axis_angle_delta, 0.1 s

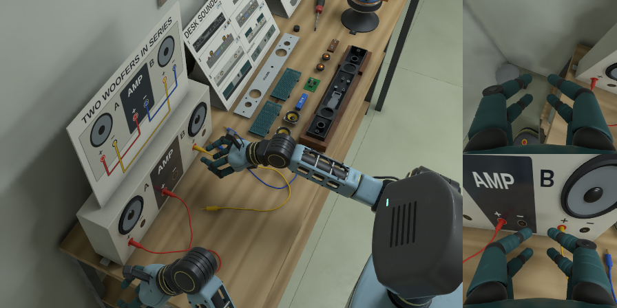R 602 -292 112, 84 16 -52, 19 -98 0, 22, tips 19 -19 131, 19 19 131, -19 19 131, -19 -19 131. L 533 153 197, 61 28 -74, 42 -91 0, 22, tips 19 19 131, 19 -20 131, -19 -19 131, -19 19 131. Base. Camera 142 387 1266, 29 -50 -81, -87 -49 -1

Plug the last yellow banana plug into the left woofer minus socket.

right position: -3.5 5.4 -0.5; rotation: 0.05 -0.08 1.00 10.5; gripper: 2.2; index: 0.0 0.0 0.0; middle: 0.0 0.1 0.0; ring: 0.0 0.0 0.0
left position: 0.0 0.0 0.0; gripper: 2.2; thumb: 0.0 0.1 0.0; index: 0.0 0.0 0.0; middle: 0.0 0.0 0.0; ring: 0.0 0.0 0.0
base: 0.0 0.0 0.0
